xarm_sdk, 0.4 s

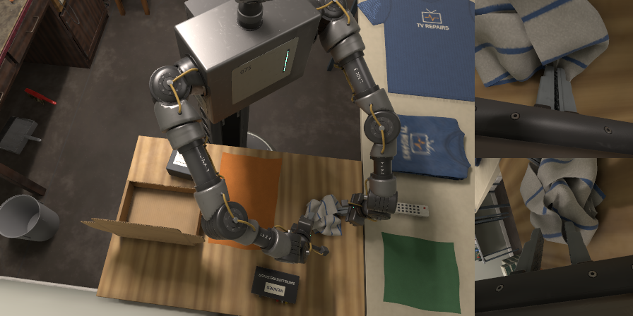R 515 -5 65, -30 69 -65, 54 -44 -72, 31. L 550 130 16, -30 -21 -93, -58 81 0, 3. Base. Camera 592 -382 1295, -32 21 -92, 53 85 1
right.set_servo_cartesian([515.0, -4.8, 65.1, -132.1, -13.8, 35.8])
right.set_gripper_position(237)
left.set_servo_cartesian([550.1, 130.4, 16.4, 179.7, -21.8, -144.2])
left.set_gripper_position(19)
base.move(0.0, 0.0, 0.0)

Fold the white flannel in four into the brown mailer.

right.set_servo_cartesian([515.1, -5.1, 63.9, -132.1, -13.7, 35.8])
right.set_gripper_position(22)
left.set_servo_cartesian([549.6, 129.9, 13.1, 179.9, -21.9, -144.3])
left.set_gripper_position(35)
